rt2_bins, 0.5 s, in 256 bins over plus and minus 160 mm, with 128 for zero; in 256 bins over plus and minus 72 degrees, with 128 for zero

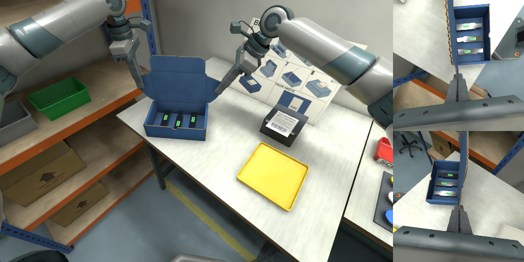R 687 14 137, 1 49 -87, 100 -4 0, 2. L 674 301 140, 1 -10 -99, -99 -12 1, 2. Base. Head 9 48. Camera 135 13 531, 66 10 -75, 15 -99 0

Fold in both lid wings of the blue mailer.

0 106 139 128 128 128 62 255 109 116 128 128 128 193 255 128 128 128 128 128
